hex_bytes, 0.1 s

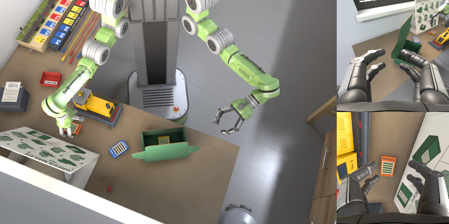R -437 1348 479, 0 100 0, -11 0 -99, 69, tips 18 -42 147, 18 43 147, -18 42 146, -18 -42 147. L 244 1189 424, -73 47 -50, -57 0 82, 34, tips 19 25 147, 18 -25 146, -18 -25 147, -18 25 146. Base. Camera 2281, 2 92 38, 100 -2 0

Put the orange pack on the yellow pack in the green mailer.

78B7D68CB7FF801884752800800800800800800800800800800800800800800800800800800BB0800800800800800800800800800800800800800800800
